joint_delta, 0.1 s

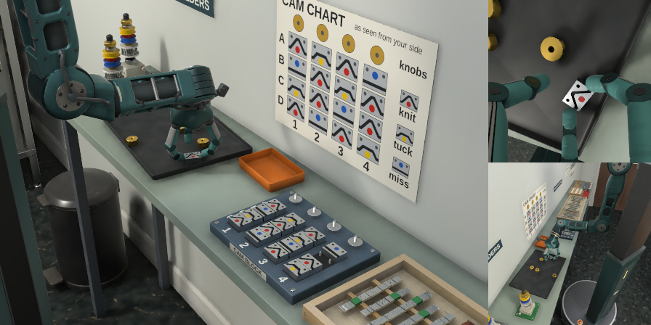R joints -38 -5 89 55 -69 97, 248 285 28, -7 25 -97, 30 -92 -26, 48, tips 0 -35 152, 26 15 151, -27 16 151. Torso joints 824. Base. Camera 462 -976 729, -7 86 -50, 100 7 -1

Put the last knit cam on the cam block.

R500499505499498504501t500501499i501500501m500500500 B500500500
